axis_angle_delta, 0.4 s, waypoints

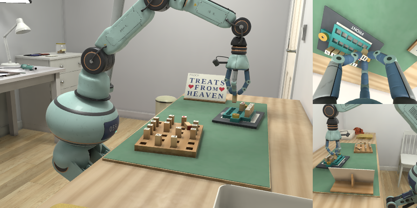R 564 40 106, 0 -2 -100, 9 100 -2, 17, tips 0 -17 146, 14 8 146, -15 8 146. Base. Camera 652 -1195 345, -31 92 -24, 94 33 3

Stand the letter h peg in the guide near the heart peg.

position: 0.0 0.0 -2.6; rotation: -0.83 -0.21 0.51 0.3; gripper: 0.2; thumb: 0.0 0.2 -0.1; index: -0.2 -0.1 -0.1; middle: 0.3 -0.1 -0.1
base: 0.0 0.0 0.0
